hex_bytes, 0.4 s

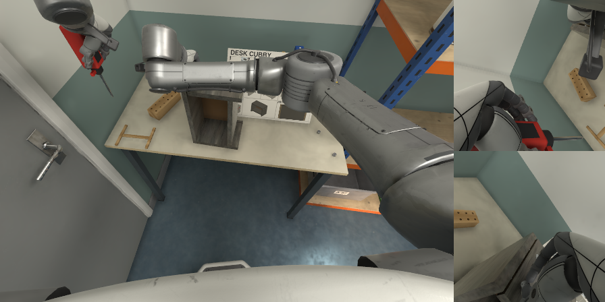R -106 462 582, 28 96 2, 5 -3 100, 0, tips 18 40 122, 19 63 124, 7 47 73, -11 45 65. L -347 323 508, -53 85 4, -13 -3 -99, 36, tips 14 -24 134, 26 -76 136, 7 -75 135, -11 -74 131. Base. Head -5 56. Camera 1573, 0 83 56, 100 0 0

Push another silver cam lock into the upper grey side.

7EB7FF7FF7FE952809FFC80280C808800800800800800800800800800800800800800800800CDC800800800800800800800800800800800800800800800800800
